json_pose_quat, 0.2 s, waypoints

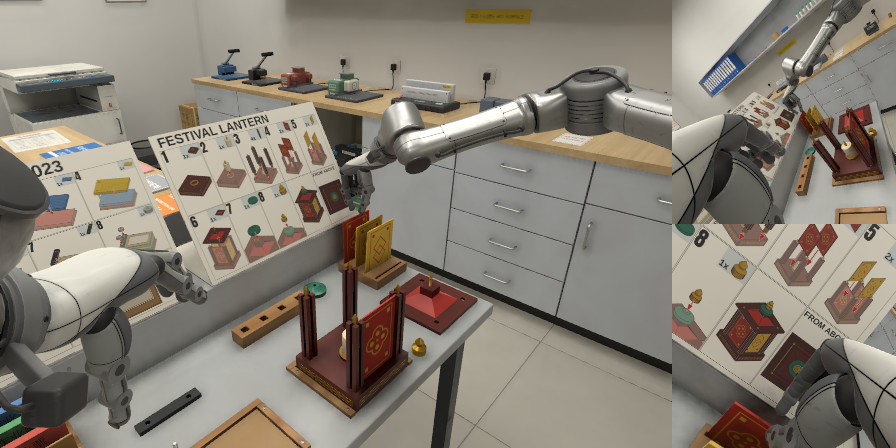R 814 -249 154, 0 0 -100, 100 0 0, 4, tips 16 36 134, 17 65 136, 7 47 80, -11 43 71. L 522 352 304, 17 -29 -94, -48 81 -34, 104, tips 9 10 133, 25 -112 135, 6 -113 135, -11 -113 131. Base. Camera 187 463 584, 63 -64 -45, -72 -69 -2
{"right": {"position": [0.814, -0.249, 0.154], "rotation": [0.001, -0.707, -0.707, 0.000], "gripper": 0.004, "thumb": [0.016, 0.036, 0.134], "index": [0.017, 0.065, 0.136], "middle": [0.007, 0.047, 0.080], "ring": [-0.011, 0.043, 0.071]}, "left": {"position": [0.522, 0.352, 0.304], "rotation": [0.045, -0.258, 0.951, -0.166], "gripper": 0.104, "thumb": [0.009, 0.010, 0.133], "index": [0.025, -0.112, 0.135], "middle": [0.006, -0.113, 0.135], "ring": [-0.011, -0.113, 0.131]}, "base": [0.000, 0.000, 0.000]}

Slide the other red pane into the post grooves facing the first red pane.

{"right": {"position": [0.814, -0.249, 0.132], "gripper": 0.005, "index": [0.017, 0.066, 0.135], "ring": [-0.011, 0.044, 0.071]}, "left": {"rotation": [0.046, -0.256, 0.951, -0.165]}}
